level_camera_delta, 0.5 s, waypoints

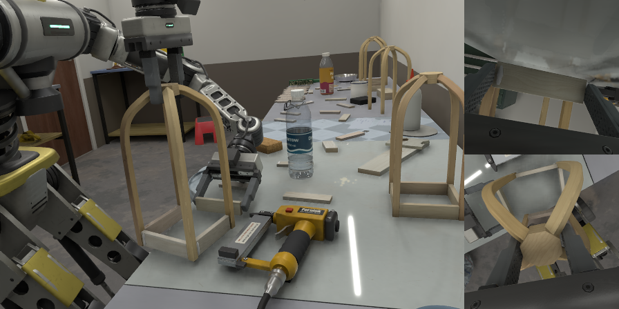R -116 81 641, 0 100 0, -53 0 -85, 44. L -55 329 742, -37 50 -78, 90 0 -43, 103. Base. Camera 359, -3 29 96, 100 9 0

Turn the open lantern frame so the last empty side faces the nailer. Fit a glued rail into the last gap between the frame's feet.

R500499500500500500490 L494512488500500500507
